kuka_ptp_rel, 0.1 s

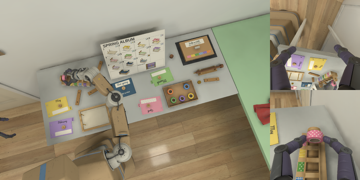R joints 86 21 -68 46 -55 11 139, 655 -126 79, 45 65 -61, 86 -50 11, 36, tips 0 -27 145, 0 26 146. L joints 128 31 -124 72 -74 41 -44, 486 295 127, 3 -23 -97, 100 10 1, 94, tips 0 56 146, 0 -55 147. Torso joints 388. Base. Camera 95 -374 1264, 21 -12 -97, -46 -89 1

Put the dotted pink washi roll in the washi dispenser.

R: PTP_REL {A1 -0.54, A2 -0.28, A3 -0.21, A4 -0.71, A5 0.57, A6 0.28, A7 -0.60}
R: GRIP(21.5)
L: GRIP(94.3)
